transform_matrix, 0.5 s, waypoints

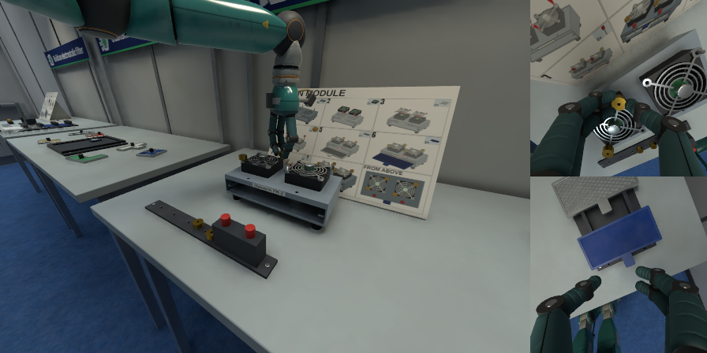R 367 -337 194, 25 -9 -96, -36 -93 -1, 47, tips 0 -33 145, 12 31 146, -12 31 146. L 577 241 119, 1 0 -100, -60 -80 -1, 11, tips 0 17 145, 12 -12 146, -12 -10 146. Base. Head 32 25. Camera 185 49 249, 77 48 -42, 53 -85 0
right matrix: 0.898 -0.362 0.249 0.367 -0.352 -0.932 -0.086 -0.337 0.263 -0.010 -0.965 0.194; gripper: 0.047; thumb: 0.000 -0.033 0.145; index: 0.012 0.031 0.146; middle: -0.012 0.031 0.146
left matrix: 0.798 -0.602 0.008 0.577 -0.602 -0.798 0.004 0.241 0.004 -0.008 -1.000 0.119; gripper: 0.011; thumb: 0.000 0.017 0.145; index: 0.012 -0.012 0.146; middle: -0.012 -0.010 0.146
base: 0.000 0.000 0.000
head: 0.555 0.436

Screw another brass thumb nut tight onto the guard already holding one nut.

right gripper: 0.048; index: 0.012 0.032 0.146; middle: -0.012 0.032 0.146
left matrix: -0.187 -0.982 0.007 0.578 -0.982 0.187 0.000 0.240 -0.002 -0.006 -1.000 0.119; gripper: 0.000; thumb: 0.000 0.010 0.142; index: 0.012 -0.004 0.144; middle: -0.012 -0.006 0.144
head: 0.554 0.436
